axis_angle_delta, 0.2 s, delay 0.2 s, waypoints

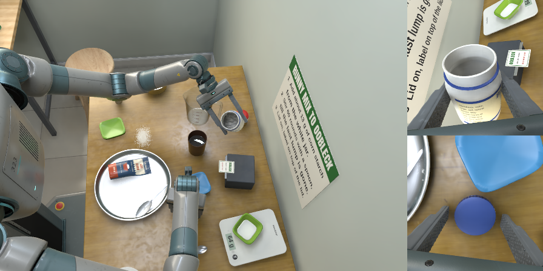R 542 -95 21, 0 0 -100, 93 -38 0, 92. L 765 143 209, 47 -64 -61, -86 -18 -47, 77. Base. Camera 470 -450 1237, 14 48 -87, 98 -19 6

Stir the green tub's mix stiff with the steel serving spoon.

right position: -4.3 5.7 4.1; rotation: -0.56 0.51 -0.65 23.6
left position: 0.0 0.0 0.1; gripper: 6.6
base: 0.0 0.0 0.0
